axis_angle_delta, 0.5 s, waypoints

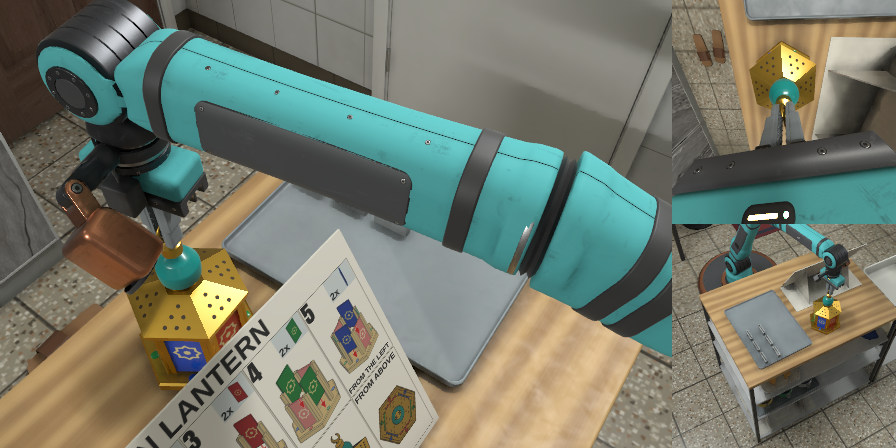R 741 400 1035, 0 0 -100, -84 -54 0, 7. Base. Camera 259 492 1581, 54 -35 -77, -56 -82 -2

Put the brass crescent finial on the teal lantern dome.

position: 0.0 -0.1 -0.2; rotation: 0.00 0.00 -1.00 66.0; gripper: 0.0
base: 0.0 0.0 0.0
